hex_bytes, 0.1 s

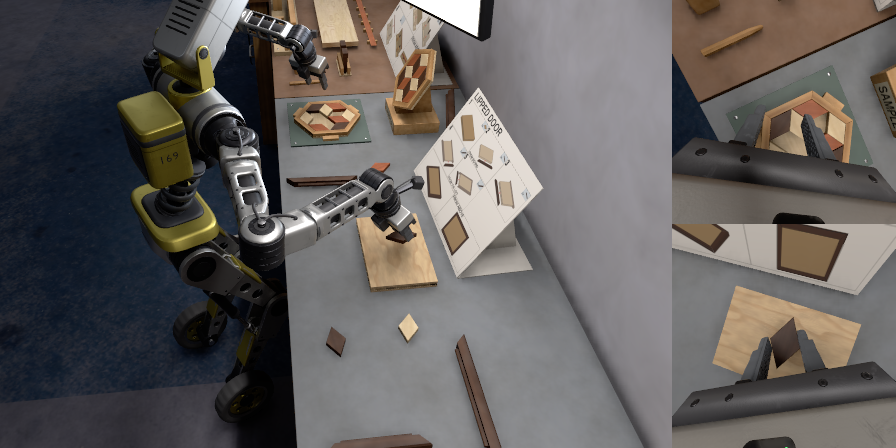R 160 972 1010, 36 89 27, 60 0 -80, 37. L -61 954 1675, 22 90 37, 86 0 -51, 51. Base. Camera 1897, 0 69 73, 100 0 0

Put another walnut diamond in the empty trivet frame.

8866E58448207FF7C1B4D8097D5808800800800894800800800
